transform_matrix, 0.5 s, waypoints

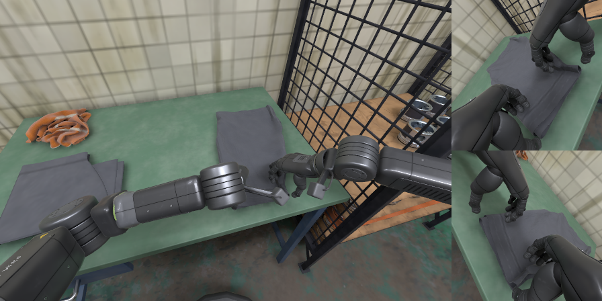R 392 -232 872, 0 0 -100, 82 57 0, 55, tips 15 12 124, 21 81 125, 4 82 125, -12 82 121, -28 84 109. L 385 -93 872, 0 0 -100, -93 38 0, 55, tips 15 -12 124, 21 -82 125, 4 -81 126, -13 -82 121, -28 -84 109. Base. Head -9 43. Camera 105 -15 1354, 68 -11 -73, -15 -99 1
right matrix: -0.574 0.819 -0.003 0.392 0.819 0.574 0.000 -0.232 0.002 -0.002 -1.000 0.872; gripper: 0.055; thumb: 0.015 0.012 0.124; index: 0.021 0.081 0.125; middle: 0.004 0.082 0.125; ring: -0.012 0.082 0.121; little: -0.028 0.084 0.109
left matrix: -0.379 -0.926 0.005 0.385 -0.926 0.379 0.005 -0.093 -0.006 -0.002 -1.000 0.872; gripper: 0.055; thumb: 0.015 -0.012 0.124; index: 0.021 -0.082 0.125; middle: 0.004 -0.081 0.126; ring: -0.013 -0.082 0.121; little: -0.028 -0.084 0.109
base: 0.000 0.000 0.000
head: -0.149 0.749

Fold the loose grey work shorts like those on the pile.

right matrix: -0.559 0.828 0.040 0.392 0.829 0.558 0.029 -0.230 0.001 0.050 -0.999 0.839; thumb: 0.015 0.011 0.124
left matrix: -0.372 -0.927 0.039 0.384 -0.928 0.371 -0.021 -0.098 0.005 -0.044 -0.999 0.839; middle: 0.004 -0.082 0.126; ring: -0.013 -0.083 0.121; little: -0.027 -0.085 0.109
head: -0.146 0.749
